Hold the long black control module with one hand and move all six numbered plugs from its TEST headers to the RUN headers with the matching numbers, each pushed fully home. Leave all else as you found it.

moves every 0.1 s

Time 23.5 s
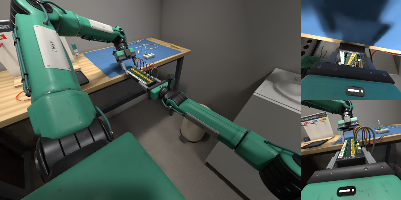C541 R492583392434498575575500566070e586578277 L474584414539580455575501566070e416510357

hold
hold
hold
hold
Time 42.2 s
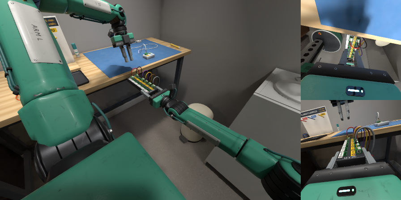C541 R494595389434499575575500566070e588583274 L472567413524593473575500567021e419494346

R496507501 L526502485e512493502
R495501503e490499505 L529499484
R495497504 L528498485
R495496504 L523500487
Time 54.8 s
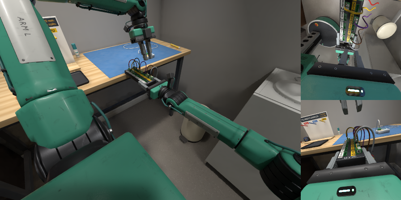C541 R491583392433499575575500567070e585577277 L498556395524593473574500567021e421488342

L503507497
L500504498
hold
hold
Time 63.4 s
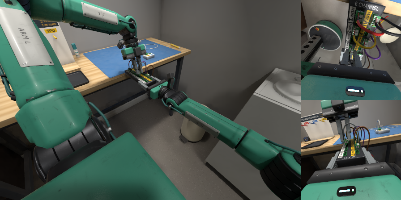C541 R491583392433499575575500567070e586577277 L486575395524593472575500567014e413496344

L500503499
L499505499
R499497498 L499505498
R499496498 L500506498
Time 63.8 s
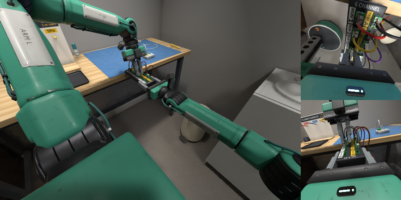C541 R492583392434498575575500566070e585577277 L486577395524593472575500567014e412497345

R499495498 L500507498
R500495498 L499509498
R500494498 L499511498
R499493498 L499512497500500500500
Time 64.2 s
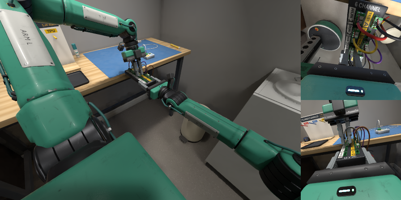C541 R491583392434498575575500566070e585577278 L486578396525593473575500567014e412498345

R499492498 L499512497500500500500
L499510497
hold
hold
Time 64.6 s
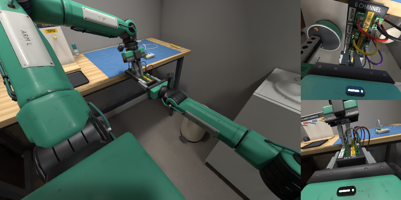C541 R491582392434499575575500566070e585577278 L486578396525593473575499567014e411499346

hold
hold
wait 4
R500495498 L499508497
R500497498 L499505497
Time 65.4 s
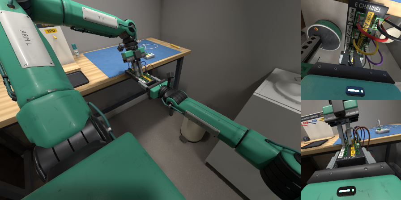C541 R491582392434500575575500566070e585576277 L486578395526593473575499567014e411499345

R500499498 L500502498
R500500498 L500499498
hold
L500499498500500500510
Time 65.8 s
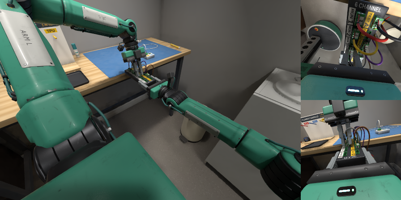C541 R491582392433499575575500567070e586576277 L486578395525593473574500567014e412498345

L500499498500500500507
hold
hold
R499499497 L499497499
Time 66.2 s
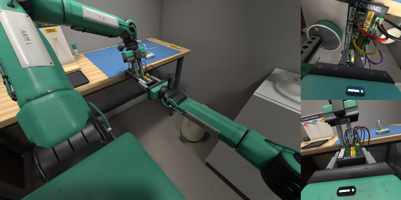C541 R492583392433499575575500567070e586576277 L486578395525593473574500567021e412498345

L497489501e503498500
L495479504e503495497
L493466508e503493496
L491459510e503493496
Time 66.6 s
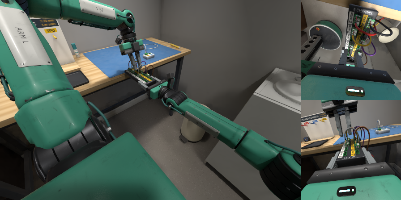C541 R491583392433498575575500567070e586577277 L483568398525593473574500567021e412496343

L491460509e504493497
L494467507
L501477503
L510486500
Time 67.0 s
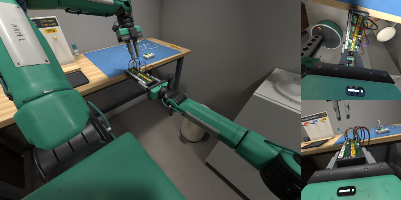C541 R491583392433498575575500567070e586577277 L482556401525593473574500567021e413493341

L520493496
L527498494
L524501494
L517503495500500500500e513497506
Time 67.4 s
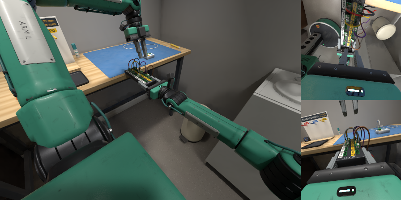C541 R491583392433498575575500567070e585577277 L492556400524593473575500567021e419491344

L508505496
L503507497
L500505499
hold
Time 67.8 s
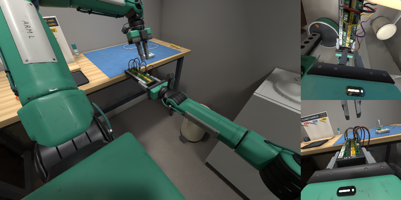C541 R491583392433498575575500567070e585577277 L493558400524593472575500567021e420491345

hold
hold
hold
L499506498
L499514497501500500500
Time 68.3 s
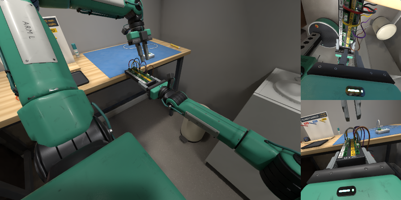C541 R491583392433498575575500567070e585577277 L493560399524593472574500567021e420491345

L500520497
L501522497
L504524494e503505507
L506523491
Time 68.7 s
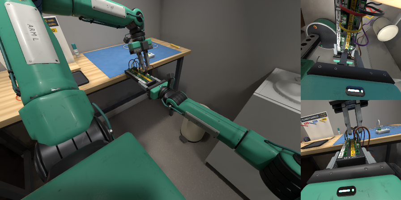C541 R491583392433498575575500567070e586577277 L494570398524593473574500567021e419494347

R500498498 L506520491
L505517492
L504513493
L503508495
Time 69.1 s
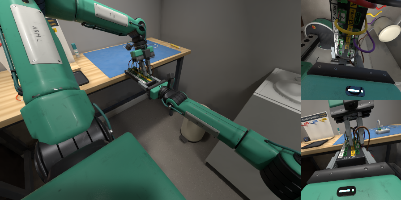C541 R491583392433498575575500567070e585577277 L496577395524593473575500567021e420495349

hold
hold
L500498498500500500479
hold
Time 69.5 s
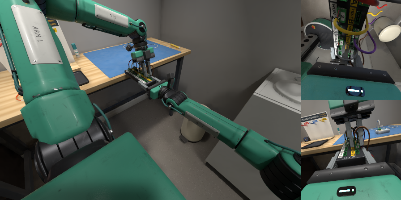C541 R491583392433498575575500567070e585577277 L497578395524593473575500567017e420496349

hold
hold
hold
hold
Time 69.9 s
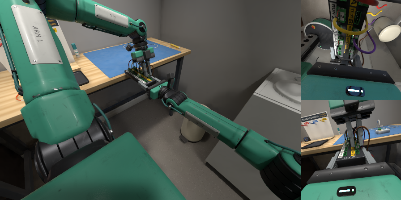C541 R491583392433498575575500567070e586577277 L497578395524593473574500567014e420496349

hold
hold
hold
hold
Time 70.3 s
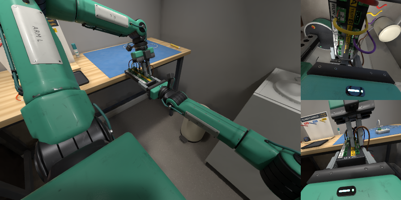C541 R491583392433498575575500567070e586577277 L497578395524593473574500567014e420496349

hold
hold
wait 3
L500495499
L500491499
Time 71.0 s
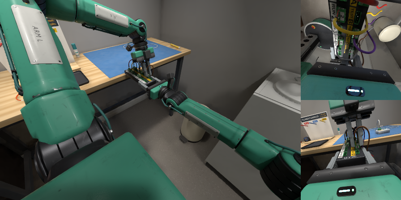C541 R491582392433498575575500567070e586577277 L497578395524593473574500567014e420496349

L500487498
L500483498
L500481498e503494496
L500481499
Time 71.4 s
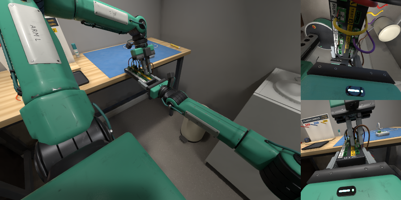C541 R491581392433496575575499567070e586577277 L497574395524593473574500567014e420494348

L500486499
hold
hold
hold
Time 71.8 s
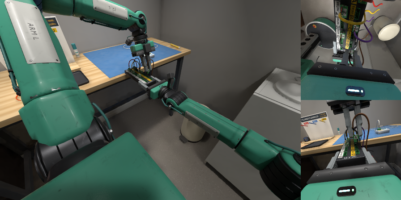C541 R491583392434498575575500567070e585577277 L497571395524593473575500567014e420493347

hold
hold
hold
L499499498
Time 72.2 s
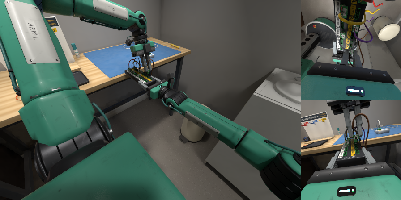C541 R491583392434498575575500566070e585577277 L497571395524593473575500567014e420493347

hold
hold
hold
hold
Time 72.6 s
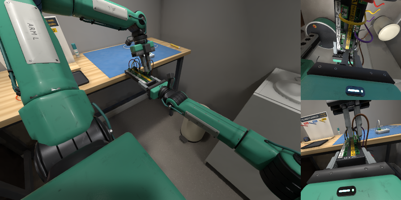C541 R491583392433498575575500567070e585577277 L497571395524593473575500567014e420493347

hold
L500497499
L499489502
L498480504
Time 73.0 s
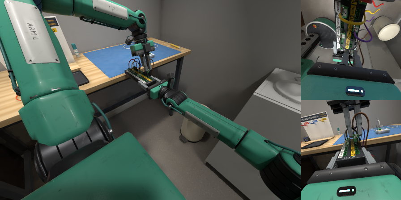C541 R491583392433498575575500567070e585577277 L497570395524593473575500567014e420493347

L499474504
L501474502
L507480495
L511487487e507492497
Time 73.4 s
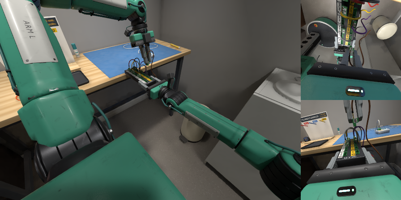C541 R491583392433498575575500567070e586577277 L497560397524593473574500567014e421491345

L512494480e505492495
L509499478e500495494
L498504478e492500494
L488509480e485503493
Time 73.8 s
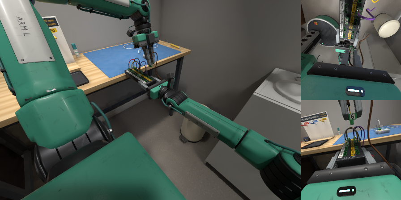C541 R491583392433498575575500567070e585577277 L500560388524593473574500567014e420488341

L485516485e486506496
L488521489e490507500
L493524494e496508505
L497523497e500507508
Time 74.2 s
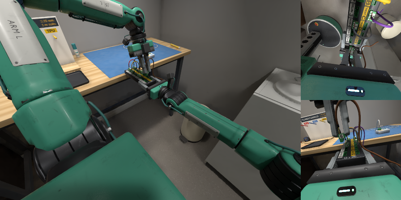C541 R491583392433498575575500567070e586577277 L496569384525593473574500567014e415490340

L499518498e501506508
L499512498e501505507
Le501503504
L500500499
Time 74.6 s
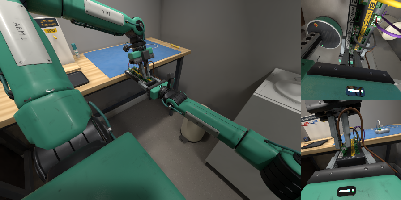C541 R491583392433498575575500567070e585577277 L495575384524593473574500567014e415492342

hold
hold
hold
hold
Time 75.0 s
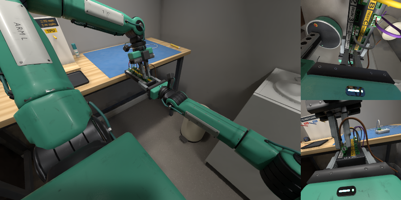C541 R491583392433498575575500567070e585577277 L495575384524593473574500567014e415492342

hold
hold
hold
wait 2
L500500499
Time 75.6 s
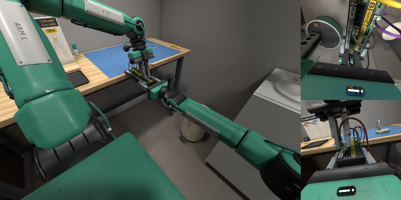C541 R491583392433498575575500567070e585577277 L495575384524593473574500567014e415492342

L500502499
L500504499
R499497498 L500505498
R499496498 L499506498501501499500
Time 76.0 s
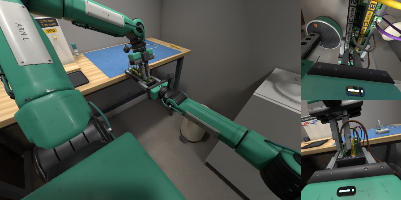C541 R492583392433498575575500567070e585577277 L496576384524593473575500567014e415493343

R499495498 L499508498
R499494498 L499510498
R499493498 L499512498
R499491498 L499512498
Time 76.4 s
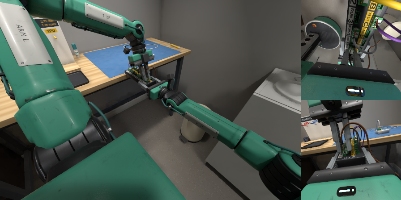C541 R491583392434498575575500566070e585578277 L496578384525593473575498566014e414494343

L498512497
R500491497 L498510497
hold
L499510497500500501500
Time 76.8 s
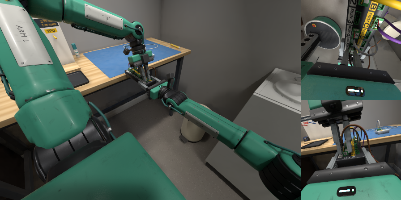C541 R491583392434498575575499566070e585578277 L496578384526593473575498566014e414494343

hold
hold
R499492498
hold
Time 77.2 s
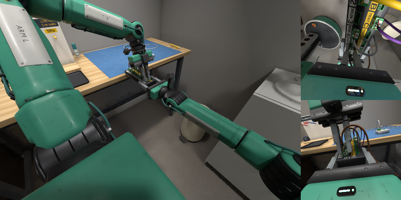C541 R492583392434499575575499566070e585577277 L496578384526593473575498566014e414494343

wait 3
R499493498 L499508498
R499495498 L499505498
R499497497 L499502498
R500499497 L500500498500500500500e504499502
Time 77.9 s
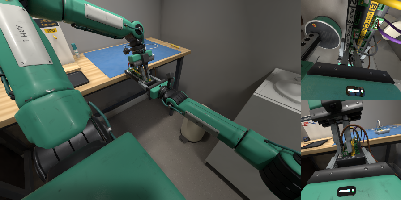C541 R491582392434499575575500566070e585577277 L495578384526593473575498566014e414494343

L500499498e504500502
L500500499500500500510
L500500499500500500507
hold
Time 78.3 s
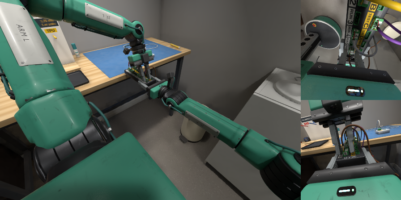C541 R491582392433498575575500567070e586576277 L495578384526593473575499567024e414494343

hold
L500497498
R502498496 L500489498
R504497493 L500479498
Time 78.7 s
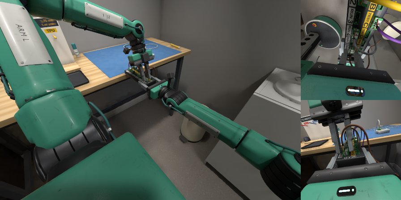C541 R492582392433499575575500567070e586577277 L496576384526593473575499566021e414493342

R506497490 L499468499500500501500
R506499490 L497463502e503490492
R504507493 L495469505
R500515496 L493482507
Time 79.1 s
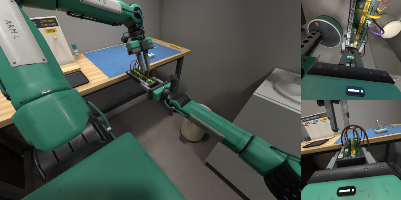C541 R494583389433499575575500567070e589581275 L494563385525593473575499567021e414490339

R499525498 L491501512500500501500
R499529498 L491515517
R499525499 L490516525e506512517
R498517500 L488509532e507512518
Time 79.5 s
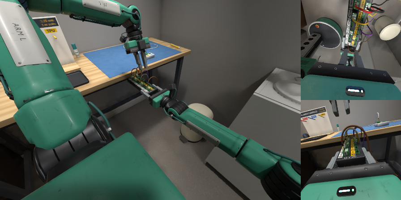C541 R494595389434498575575500566070e588583275 L490567393524593472575500566021e415493342

R496507502 L486503535e507513519
R495501504 L485501534e507513518
R495497504 L487502527e507511515
R495496503 L491504518
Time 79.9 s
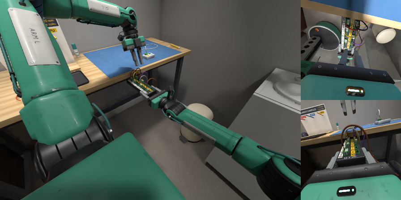C541 R492598391433499575575500567070e585582276 L485569408524593472575500567021e417498349

R497493501 L496505508
R499492499 L499506501
R500493498 L500504498
hold
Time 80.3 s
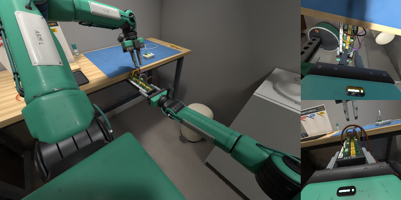C541 R492596392433499575575500567070e584580277 L484571410524593473575500566021e417500351

hold
hold
hold
hold
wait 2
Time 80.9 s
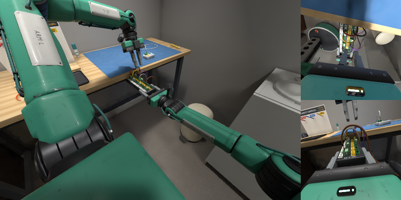C541 R492596392433499575575500567070e584580277 L484571410524593473575500567021e417500351

L500506499
L500514500
L500520499
L501522497
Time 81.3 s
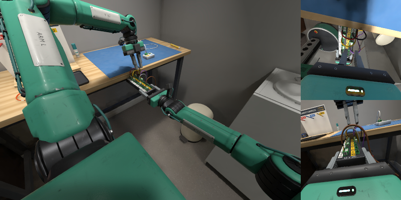C541 R492596392433499575575500567070e584580277 L484577410524593473575500566021e417502352

L504523493e502507507
L506523491e504505506
L507520491
L506517492
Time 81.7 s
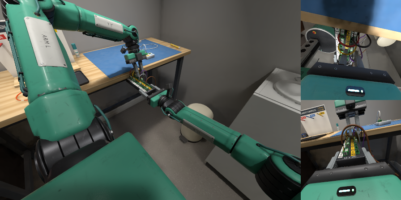C541 R492596392433499575575500567070e584580277 L486587408524593473575500566021e418504354

L504512494
L502508495
L501503496
hold
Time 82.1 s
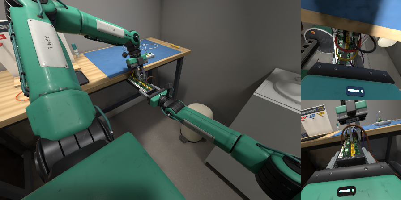C541 R492596392433499575575500567070e584580277 L487591406524593473575500567021e418505355

hold
L500498499500500500479
hold
hold
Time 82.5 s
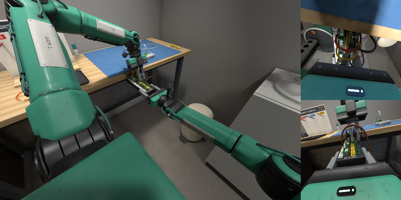C541 R492596392434499575575500567070e584580277 L487591406524593473575500567014e418505355

hold
hold
hold
hold
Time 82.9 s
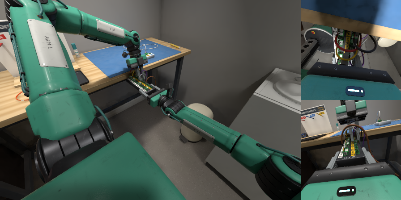C541 R492596392434499575575500566070e584580277 L487591406524593473575500567014e418505355

hold
hold
hold
hold
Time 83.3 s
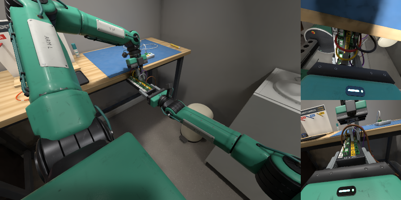C541 R492596392434499575575500566070e584580277 L487591406524593473575500567014e418505355

hold
hold
L500495499
L500491499
